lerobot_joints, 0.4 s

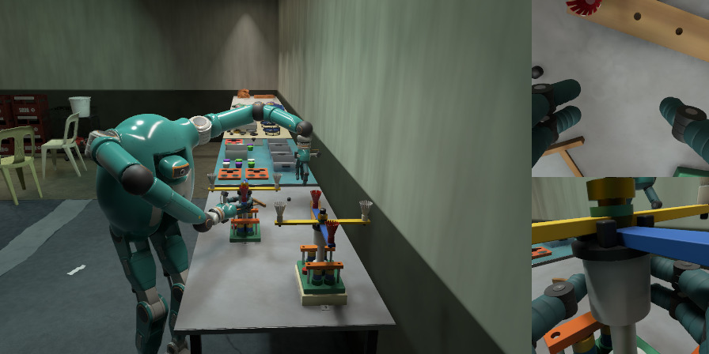R joints 92 37 -113 98 69 45 98, 394 135 944, -3 100 6, 100 3 -3, 42, tips 0 -32 145, 12 28 147, -12 27 146. L joints 77 97 -71 93 -78 81 -28, 433 500 952, -2 1 -100, 75 -66 -2, 61, tips 0 39 145, 12 -38 146, -12 -39 147. Torso joints 465. Base. Camera 1394 -1024 1506, -58 76 -29, 79 61 1
{"right_j1.pos": 92.4, "right_j2.pos": 37.0, "right_j3.pos": -112.9, "right_j4.pos": 97.5, "right_j5.pos": 68.7, "right_j6.pos": 44.7, "right_j7.pos": 98.1, "right_grip.pos": 33, "right_thumb_x.pos": 0.0, "right_thumb_y.pos": -31.6, "right_thumb_z.pos": 145.1, "right_index_x.pos": 11.5, "right_index_y.pos": 28.1, "right_index_z.pos": 146.7, "right_middle_x.pos": -11.5, "right_middle_y.pos": 27.4, "right_middle_z.pos": 146.2, "left_j1.pos": 76.7, "left_j2.pos": 97.0, "left_j3.pos": -70.8, "left_j4.pos": 92.5, "left_j5.pos": -78.4, "left_j6.pos": 80.8, "left_j7.pos": -28.0, "left_grip.pos": 48, "left_thumb_x.pos": 0.0, "left_thumb_y.pos": 39.4, "left_thumb_z.pos": 145.2, "left_index_x.pos": 11.5, "left_index_y.pos": -38.0, "left_index_z.pos": 146.3, "left_middle_x.pos": -11.5, "left_middle_y.pos": -38.8, "left_middle_z.pos": 146.5, "t1.pos": 464.9, "forward.pos": 0.0, "left.pos": 0.0, "turn_left.pos": 0.0}

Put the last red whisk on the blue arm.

{"right_j1.pos": 92.4, "right_j2.pos": 37.0, "right_j3.pos": -112.9, "right_j4.pos": 97.5, "right_j5.pos": 68.7, "right_j6.pos": 44.7, "right_j7.pos": 98.1, "right_grip.pos": 22, "right_thumb_x.pos": 0.0, "right_thumb_y.pos": -18.4, "right_thumb_z.pos": 142.0, "right_index_x.pos": 11.5, "right_index_y.pos": 16.4, "right_index_z.pos": 144.2, "right_middle_x.pos": -11.5, "right_middle_y.pos": 18.4, "right_middle_z.pos": 144.6, "left_j1.pos": 75.1, "left_j2.pos": 91.4, "left_j3.pos": -76.2, "left_j4.pos": 72.8, "left_j5.pos": -76.6, "left_j6.pos": 76.6, "left_j7.pos": -42.5, "left_grip.pos": 48, "left_thumb_x.pos": 0.0, "left_thumb_y.pos": 39.3, "left_thumb_z.pos": 145.6, "left_index_x.pos": 11.5, "left_index_y.pos": -38.9, "left_index_z.pos": 146.1, "left_middle_x.pos": -11.5, "left_middle_y.pos": -38.9, "left_middle_z.pos": 146.7, "t1.pos": 464.9, "forward.pos": 0.0, "left.pos": 0.0, "turn_left.pos": 0.0}
